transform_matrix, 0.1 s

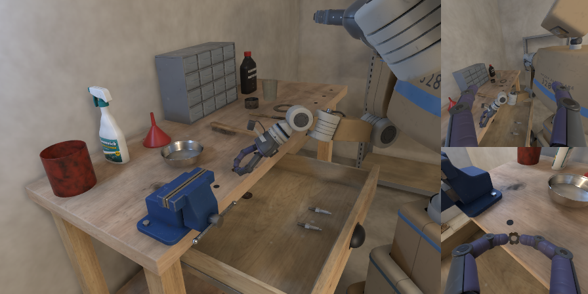R 494 -276 204, 80 -7 -60, -12 -99 -5, 16, tips 0 -17 130, 0 15 131. L 342 72 615, -46 -89 -7, -88 46 -9, 126, tips 0 75 146, 0 -74 147. Camera 631 494 656, -12 -89 -43, -98 17 -8
right matrix: 0.588 -0.124 0.800 0.494 -0.114 -0.991 -0.070 -0.276 0.801 -0.050 -0.596 0.204; gripper: 0.016; thumb: 0.000 -0.017 0.130; index: 0.000 0.015 0.131
left matrix: -0.111 -0.883 -0.457 0.342 -0.021 0.462 -0.887 0.072 0.994 -0.089 -0.069 0.615; gripper: 0.126; thumb: 0.000 0.075 0.146; index: 0.000 -0.074 0.147

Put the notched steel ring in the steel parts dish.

right matrix: 0.583 -0.167 0.795 0.532 -0.137 -0.985 -0.106 -0.311 0.801 -0.047 -0.597 0.222; gripper: 0.002; thumb: 0.000 -0.014 0.128; index: 0.000 0.011 0.129
left matrix: -0.111 -0.882 -0.457 0.342 -0.022 0.462 -0.886 0.072 0.994 -0.088 -0.071 0.615
